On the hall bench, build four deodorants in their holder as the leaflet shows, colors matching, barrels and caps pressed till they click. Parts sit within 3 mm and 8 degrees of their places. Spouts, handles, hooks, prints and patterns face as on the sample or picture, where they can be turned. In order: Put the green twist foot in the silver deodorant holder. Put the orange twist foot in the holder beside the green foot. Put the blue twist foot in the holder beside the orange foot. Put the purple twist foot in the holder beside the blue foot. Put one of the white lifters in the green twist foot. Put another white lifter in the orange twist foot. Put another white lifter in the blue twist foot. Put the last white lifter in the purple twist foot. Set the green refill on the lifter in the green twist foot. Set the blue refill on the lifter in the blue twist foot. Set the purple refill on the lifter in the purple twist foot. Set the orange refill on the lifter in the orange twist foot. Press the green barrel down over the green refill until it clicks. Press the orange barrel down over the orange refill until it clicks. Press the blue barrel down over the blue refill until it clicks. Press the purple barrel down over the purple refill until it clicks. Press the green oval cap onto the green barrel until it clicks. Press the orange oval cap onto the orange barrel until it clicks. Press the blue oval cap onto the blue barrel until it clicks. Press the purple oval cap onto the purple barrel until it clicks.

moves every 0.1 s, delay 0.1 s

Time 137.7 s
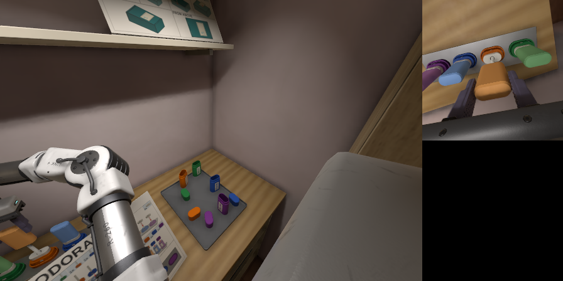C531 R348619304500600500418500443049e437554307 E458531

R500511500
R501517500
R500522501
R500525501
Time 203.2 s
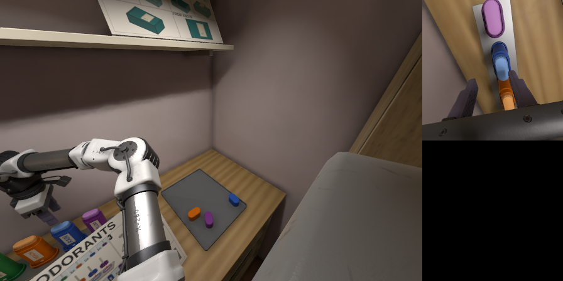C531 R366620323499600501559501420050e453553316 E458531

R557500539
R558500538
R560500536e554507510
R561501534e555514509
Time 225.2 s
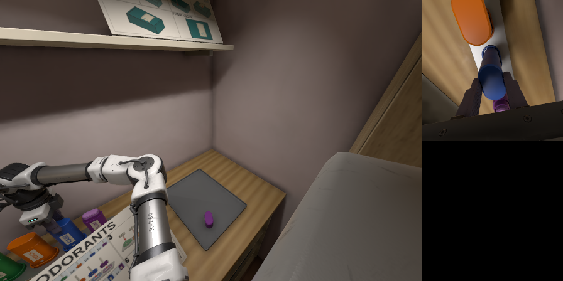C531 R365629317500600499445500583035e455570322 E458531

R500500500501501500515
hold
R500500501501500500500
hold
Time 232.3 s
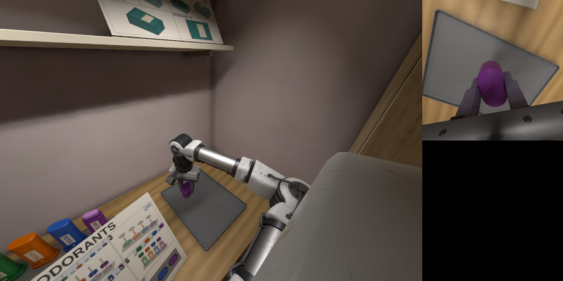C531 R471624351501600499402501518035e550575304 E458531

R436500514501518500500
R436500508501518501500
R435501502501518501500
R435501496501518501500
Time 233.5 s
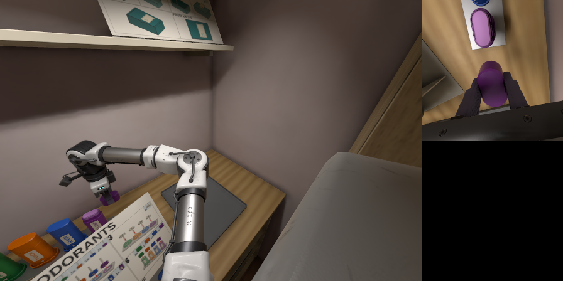C531 R395624339500600500437500578035e486570328 E458531

R467502472500505500500e470505497
R480501483e482503498
hold
R499500499
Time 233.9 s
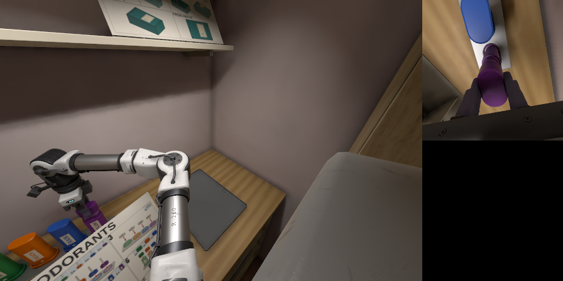C531 R383625329501600500442500582035e473571326 E458531

hold
hold
R500503500500502501500
R501507500500503501500
R501510500500502500500
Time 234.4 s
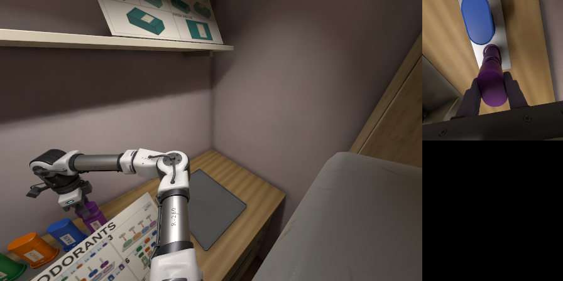C531 R383625329500600500443500582035e473571327 E458531

R501511500
R500511500
R500511500
R500510500
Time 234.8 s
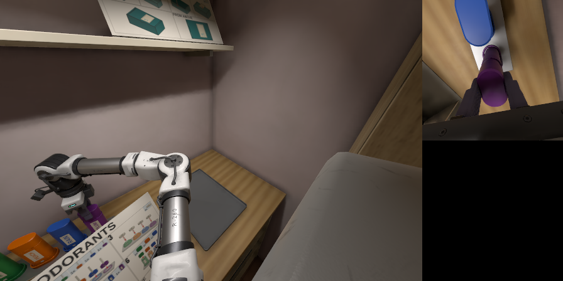C531 R383630329500600500445500583035e473573327 E458531

R500510500
R500510500
R500513500
R500517500
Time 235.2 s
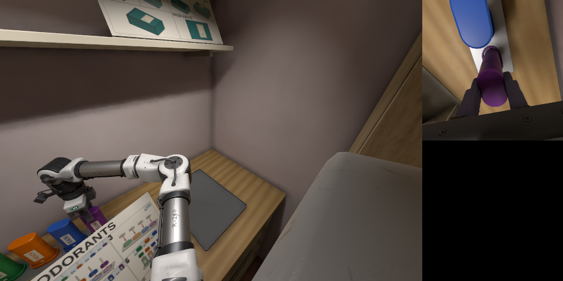C531 R383633329500600500445500583035e472574327 E458531

R500520500
R500523500
R500525501
R500526501
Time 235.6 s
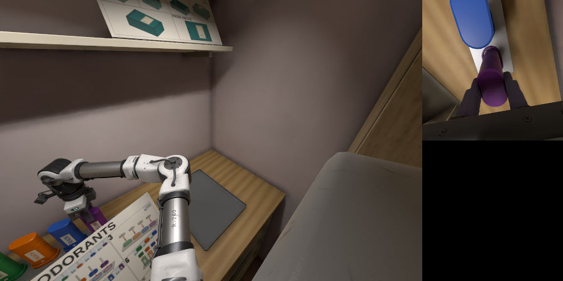C531 R382633329500600501445499583035e472575328 E458531

hold
R498504502
hold
hold
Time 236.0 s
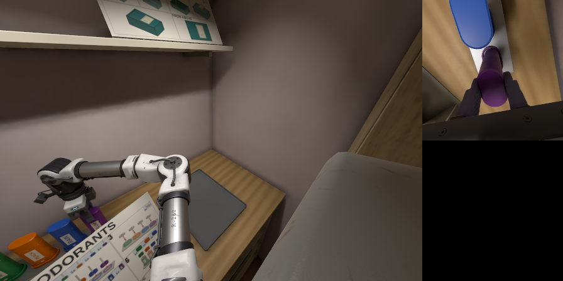C531 R383632329501600500445501583035e472574327 E458531

hold
R499504501
hold
R499503501
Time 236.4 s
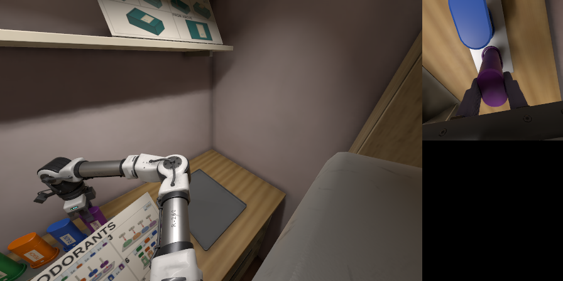C531 R383633329501600499444501583035e472574327 E458531

R500502500
R500501500
R500500500
R500499500501500501500
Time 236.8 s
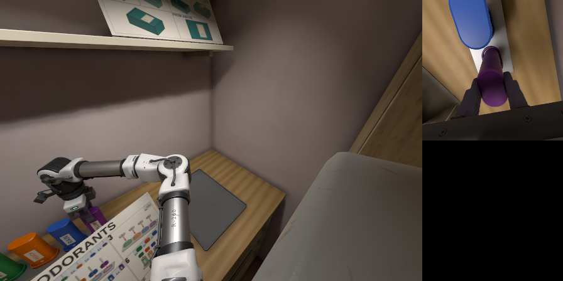C531 R383633329500600500444500583035e472574327 E458531

R501498500
hold
hold
hold
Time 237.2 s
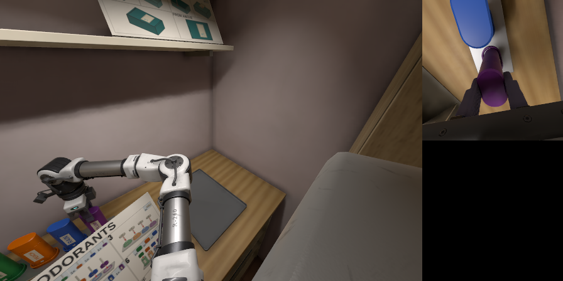C531 R383632329500600500444500583035e473574327 E458531

R500499500500501500530
hold
R500499500501500500500
hold
hold
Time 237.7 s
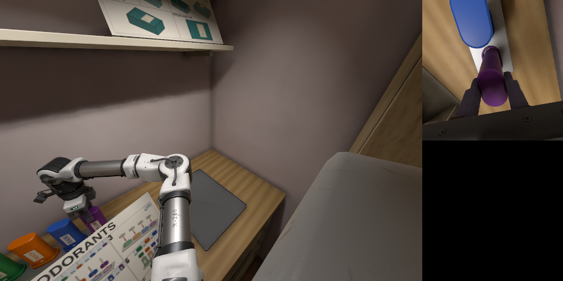C531 R383632329500600501445499583043e473574327 E458531

hold
hold
hold
R500498500
R500487500
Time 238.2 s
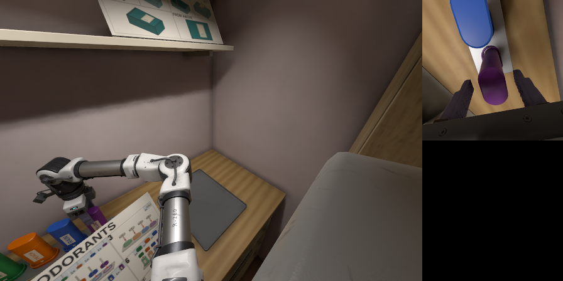C531 R383632329500600501445499583065e473573327 E458531

R500472500
R500454500
R500443499
R500448499
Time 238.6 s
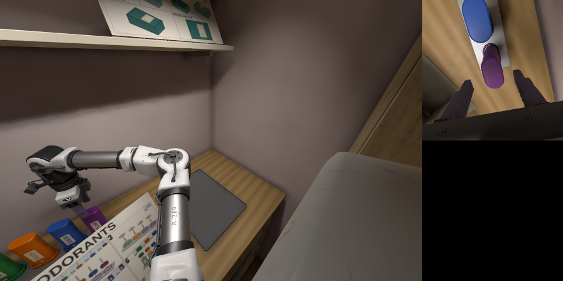C531 R383618329500600501445499583065e473568326 E458531

R500462499
R500480500
hold
hold
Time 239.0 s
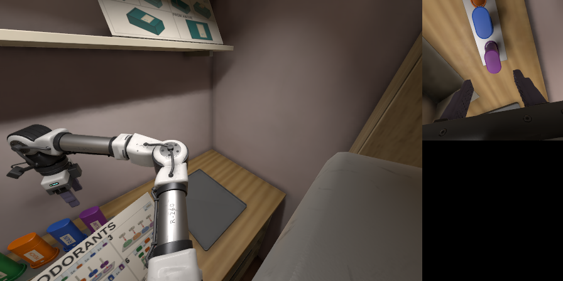C531 R383604329500600501445499583065e472560324 E458531

hold
E508501
E532504
E565509
E596513
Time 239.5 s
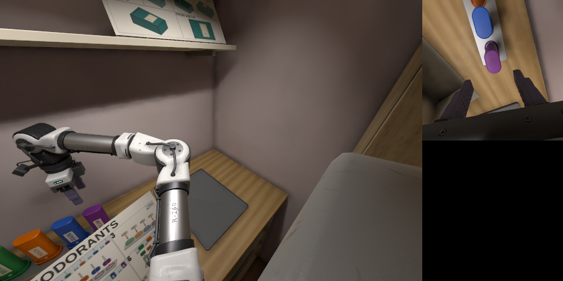C531 R387604332500600501448499585065e475560325 E459531

E613515
E610515
E588512
hold
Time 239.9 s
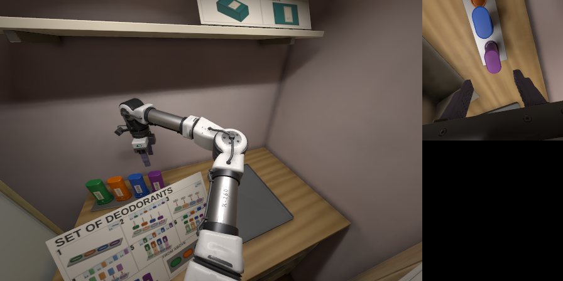C534 R440603369500600501487499599065e518558327 E484534

hold
hold
hold
hold
